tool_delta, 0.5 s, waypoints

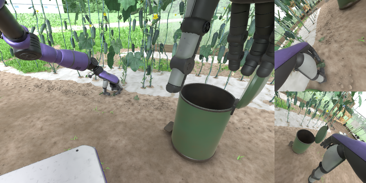R 157 107 268, 0 100 0, 88 0 48, 168, tips 26 -19 216, 37 182 218, 7 183 219, -22 184 213, -49 181 180. L -227 680 1097, 0 100 0, -99 0 -14, 23, tips 29 -47 195, 29 -116 197, 11 -76 125, -17 -71 112, -38 -69 101. Camera 688, 0 51 86, 100 0 0

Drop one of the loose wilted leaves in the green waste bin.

R500500500500500500500t500500500i500500500m500500500r500500500l500500500 L523540499501500474492t500495500i500505500m500500502r500500501l500501501
